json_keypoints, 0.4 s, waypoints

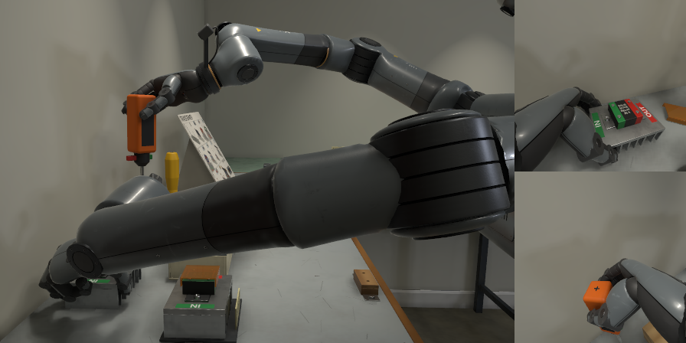R 741 -73 1137, 51 63 -58, 78 -62 1, 36, tips 17 17 124, 25 69 125, 6 69 124, -15 70 121. L 736 135 878, 5 -58 -81, -100 -10 1, 71, tips 17 -2 124, 28 -90 125, 6 -88 124, -14 -43 57. Base. Camera 418 770 1160, 11 -98 -15, -99 -11 1
{"right": {"points": [679.3, -149.1, 1206.6, 718.8, -55.7, 1136.6, 762.3, -90.2, 1137.2], "thumb": [16.5, 16.6, 123.7], "index": [25.5, 68.5, 124.5], "middle": [5.6, 68.9, 124.2], "ring": [-14.6, 69.8, 121.2]}, "left": {"points": [729.7, 204.4, 976.1, 690.8, 130.7, 878.6, 780.9, 139.4, 878.1], "thumb": [17.0, -2.2, 123.8], "index": [27.6, -90.5, 124.7], "middle": [5.6, -88.0, 124.3], "ring": [-13.5, -42.6, 56.6]}, "base": [0.0, 0.0, 0.000]}

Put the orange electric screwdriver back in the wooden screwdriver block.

{"right": {"points": [678.0, -48.7, 1206.6, 723.0, 40.1, 1136.6, 755.0, 15.0, 1137.2], "thumb": [22.5, 56.6, 110.7], "index": [24.5, 48.2, 118.5], "middle": [5.6, 55.3, 118.5], "ring": [-16.6, 64.8, 120.3]}, "left": {"points": [728.2, 205.1, 976.0, 696.1, 131.9, 878.8, 772.0, 139.2, 878.1], "thumb": [20.2, -42.1, 118.9], "index": [25.6, -69.2, 123.6], "middle": [5.6, -67.5, 121.1], "ring": [-13.4, -42.2, 56.9]}, "base": [0.0, 0.0, 0.001]}
